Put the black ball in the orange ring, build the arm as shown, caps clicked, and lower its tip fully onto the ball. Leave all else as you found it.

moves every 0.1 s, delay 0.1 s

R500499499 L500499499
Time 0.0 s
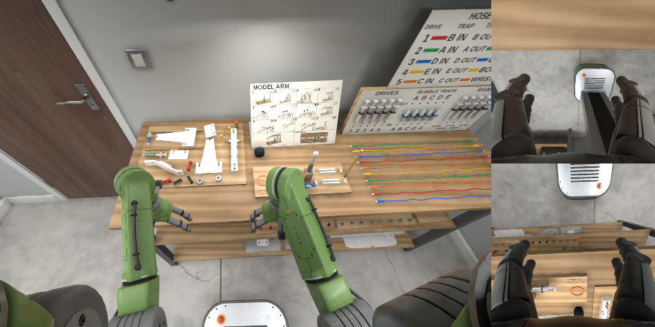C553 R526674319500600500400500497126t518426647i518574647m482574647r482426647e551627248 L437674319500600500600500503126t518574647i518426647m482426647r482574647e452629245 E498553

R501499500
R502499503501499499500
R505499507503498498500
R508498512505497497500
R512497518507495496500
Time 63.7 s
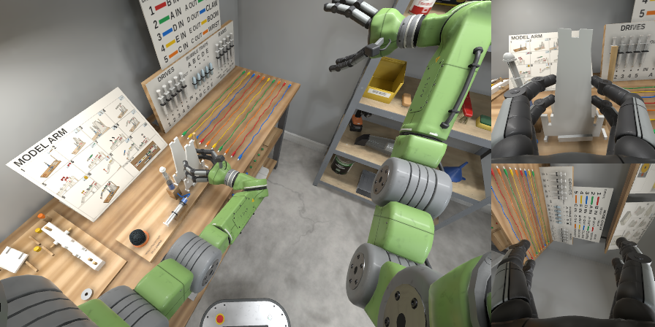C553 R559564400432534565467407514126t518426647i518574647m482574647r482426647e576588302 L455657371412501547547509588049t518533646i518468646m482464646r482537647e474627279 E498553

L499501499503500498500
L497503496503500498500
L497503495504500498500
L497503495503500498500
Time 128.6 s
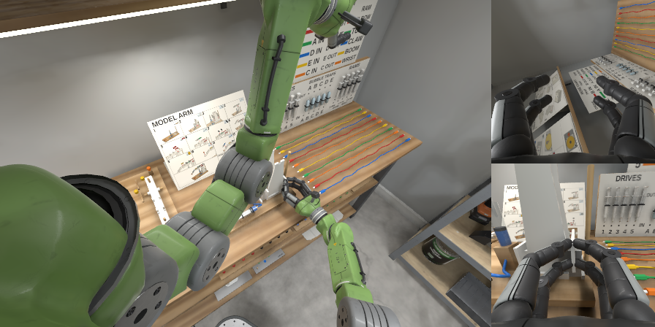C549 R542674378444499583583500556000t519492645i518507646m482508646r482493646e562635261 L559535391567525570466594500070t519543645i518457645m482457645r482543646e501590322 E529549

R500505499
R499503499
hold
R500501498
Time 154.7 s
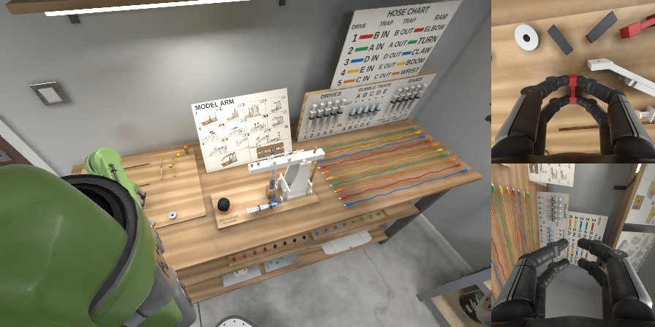C549 R637567348474534590478407529013t519485647i518515646m482515646r482485647e609599259 L396685359500600500401500485006t518511646i518488646m482489646r482512646e442621297 E529549

Lt500477487i500534479m500534479r500467480
R496502499500501502500t500497500i500503500m500503500r500497500 L500497499t500476486i500535477m500535477r500465478
R479515502498504510500t500491500i500508500m500508500r500491500 L501483500t500475485i500536476m500536476r500464477
R460530506497507519500t500486500i500514500m500514500r500486500 L505470502500501500500
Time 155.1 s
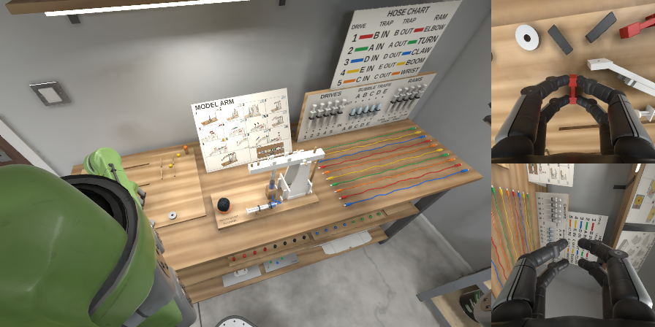C549 R635568349474534590481406529016t519484647i518516646m482516646r482484647e608600259 L396684359500600500401500485006t518511646i518488646m482489646r482511646e441621297 E529549

R451538508497508524500t500484500i500517500m500517500r500483500 L521472510500506499500
R452540508497508525500t500483500i500519500m500518500r500482500 L538480519500511498500
R456543509496508525500t500485500i500516500m500516500r500484500 L549485524500514497500i500537476
R459546510497507526500 L553487524500514497500m500537475
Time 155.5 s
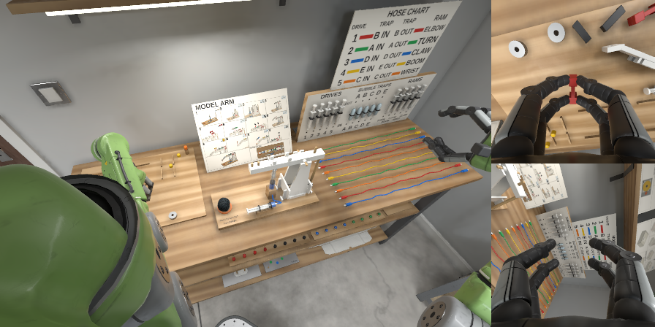C549 R615585353474529592519408535055t519464647i518535647m482535647r482465647e593617256 L408673365501600500400501496006t518510645i518488646m482489646r482511646e445617298 E529549

R461548509498506526500 L554486522499514497500
R463549508498506526500 L555484521499513497500
R464550508498506526500 L554481520500512497500
R464550507499505525500 L554480518500512497500
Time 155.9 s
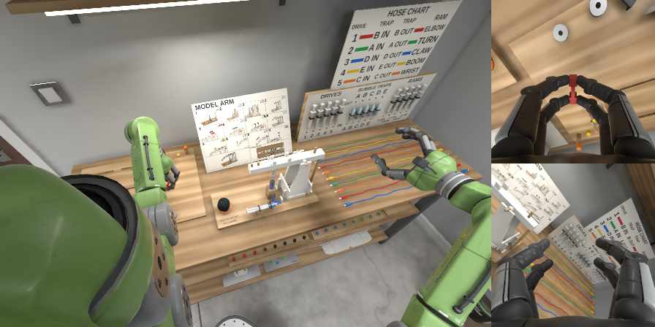C549 R598606357473523594556425535069t519457647i518543647m482542647r482457647e576631248 L431667375504600499402505517006t518510645i518488646m482489646r482511646e451613302 E529549

R463550507500504525500 L554479517499512496500
R462550506500504525500 L553478517499512496500
R462549505500503525500 L553477517499511497500
R460548505500502525500 L553476517499511497500
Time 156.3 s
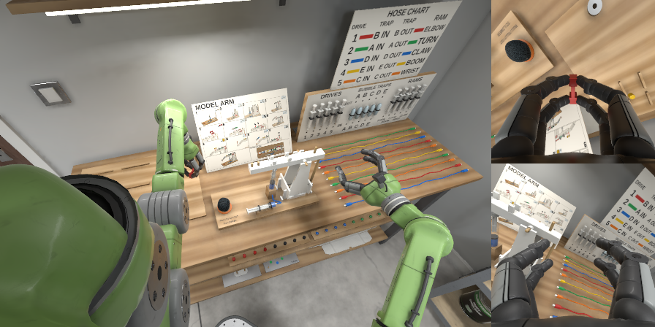C549 R581628361473514595582452531070t519457647i518543647m482543646r482457647e564640238 L455659383508600496406509534006t518510645i518488646m482489646r482511646e458607308 E529549

R459547504500502525500 L553475515499511497500
R459546503500501524500 L553475514499511496500
R462542502500501522500 L553475513499511496500
R466535502500501519500 L553475513498511496500
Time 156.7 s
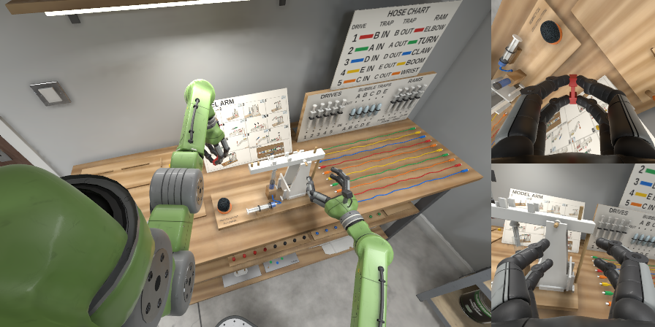C549 R563648363471505596595485529070t519457647i518543647m482543646r482457647e556645230 L478648390512599492414514549006t518510645i518488646m482489646r482511646e466598317 E529549

R479522500500500512500e497502499 L553475512498511496500e522481525
R491509499501500505500e499498502 L554475511499512496500e524485525
R498502499e500498502 L554476510499513496500
R499500498e501499502 L555477508499513495500e526479523
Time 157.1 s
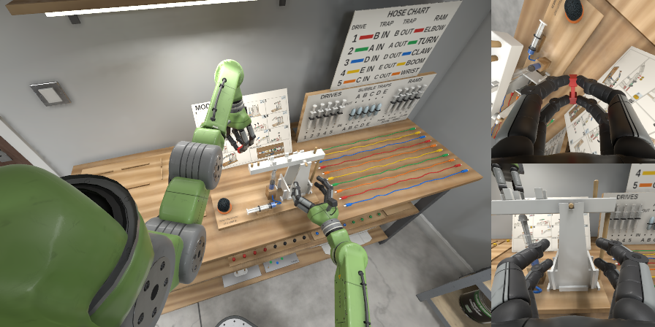C549 R556657364472500596596500528070t519457647i518543647m482543646r482457647e555646229 L501638396515598487425520563006t518510645i518488646m482489646r482511646e476589327 E529549

R500499498500499500500e501500502 L556479505498514494500e527480522
Re501500502 L557481501498516493500e529478521
R500499499 L557486495498519493500e529477516
Re501500502 L556491488497521492500e529479512
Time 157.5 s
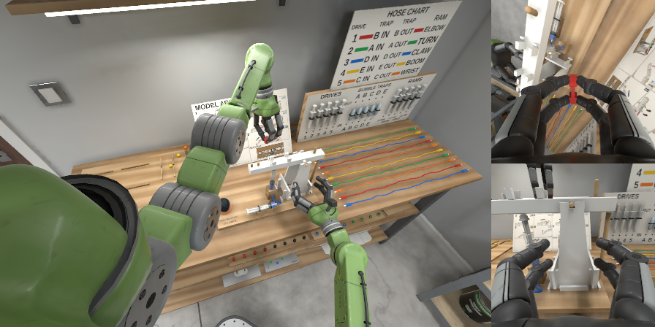C549 R555657364471500596596500529070t519457647i518543647m482543646r482457647e554646229 L526630398519596479443528577006t518510645i518488646m482489646r482511646e488579337 E529549

L548496481497521492500
L536499478498518492500
L521501483498511495500
L508500491499505497500
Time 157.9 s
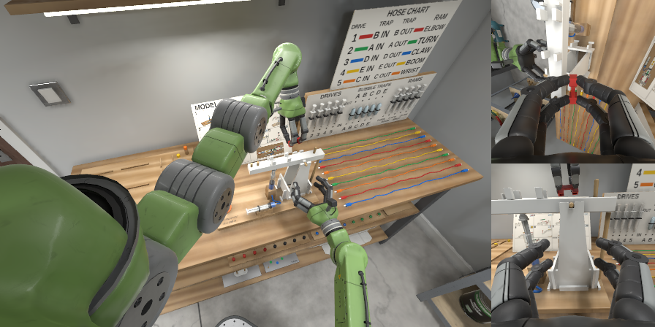C549 R555657364471500596596500529070t519457647i518543647m482543646r482457647e554646229 L545629391521593468471537588006t518510645i518488646m482489646r482511646e498572340 E529549

L501499496
L499500497
hold
hold
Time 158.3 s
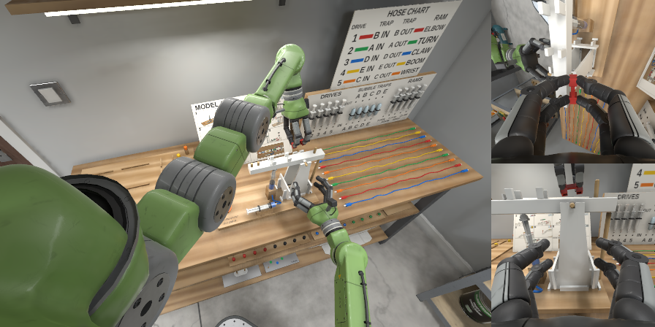C549 R555657364471500596596500529070t519457647i518543647m482543646r482457647e554646229 L546629390522592467474538589006t518510645i518488646m482489646r482511646e500572340 E529549

hold
hold
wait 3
R497498507
R495498515
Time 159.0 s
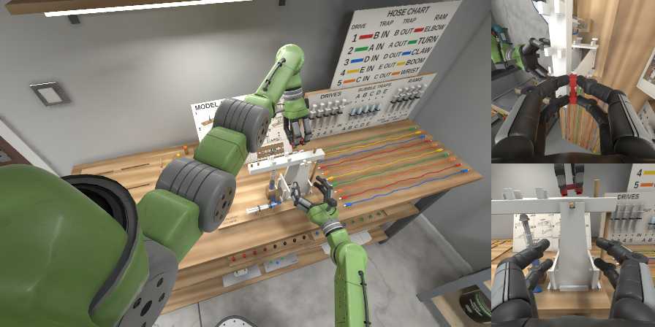C549 R555657364471500596596500529070t519457647i518543647m482543646r482457647e554646229 L546629390522592467474538589006t518510645i518488646m482489646r482511646e500572340 E529549

R494499518 L499499497500501500500
R495500516
R496499509
L499499497
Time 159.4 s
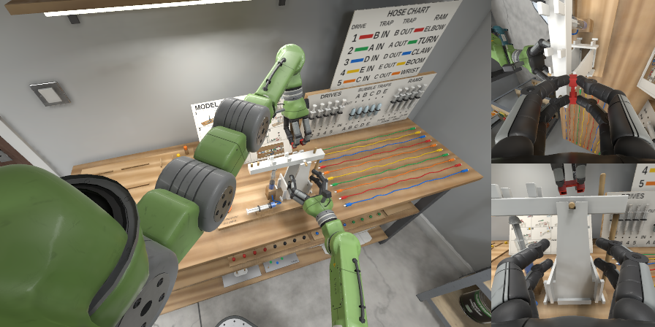C549 R553657371471500596596500529070t519457647i518543647m482543646r482457647e555645236 L546629390521592467474538589006t518510645i518488646m482489646r482511646e500571340 E529549

R500499498
hold
hold
hold
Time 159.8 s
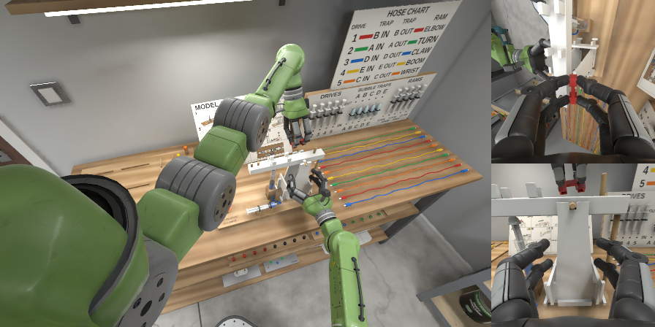C549 R552657372471500596596500529070t519457647i518543647m482543646r482457647e555645236 L546629390521592467474538589006t518510645i518488646m482489646r482511646e500571340 E529549

hold
R500500499
hold
R500499499
hold
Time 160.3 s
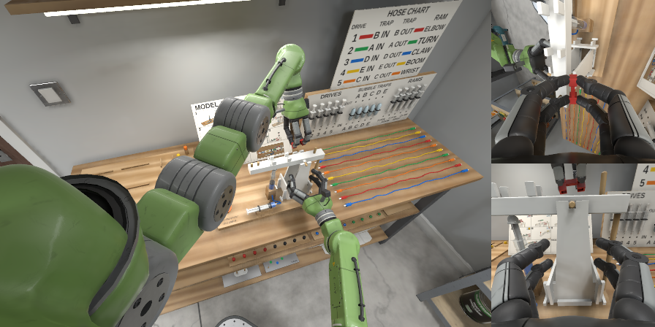C549 R553657372471500596596500529070t519457647i518543647m482543646r482457647e555645236 L546629390521592467474538589006t518510645i518488646m482489646r482511646e500571340 E529549

hold
Rt500506500i500494500m500494500r500505500
Rt500511500i500489500m500489500r500511500
Rt500512500i500488500m500488500r500512500
Rt500502500i500497500m500498500r500502500
Rt500503499i500494499m500492499r500508499
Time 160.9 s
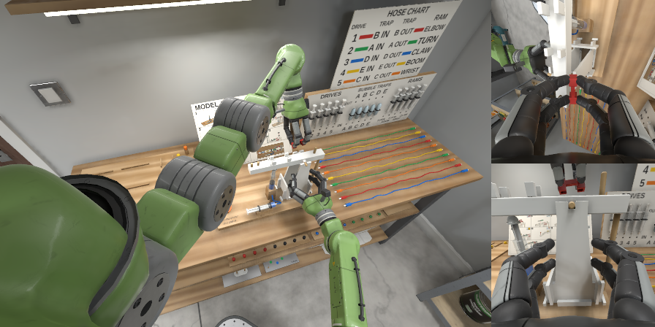C549 R553657372471500596596500529051t519467647i518534647m482536647r482464647e555645236 L546629390521592467474538589006t518510645i518488646m482489646r482511646e500571340 E529549

Rt500508497i500486496m500482496r500518496
Rt500514496i500479494m500476494r500524494
Rr500524494
Ri500482495m500477494
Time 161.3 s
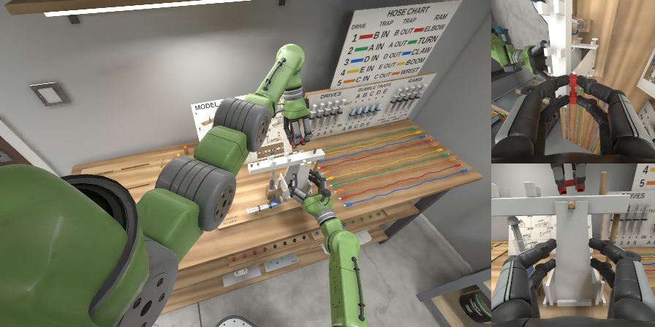C549 R553657372471500596596500529044t519469645i518530646m482535646r482465647e555645237 L546629390521592467474538589006t518510645i518488646m482489646r482511646e500571340 E529549

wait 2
L499505497
L499510496500501500500
L499512496499501500500
L499510496
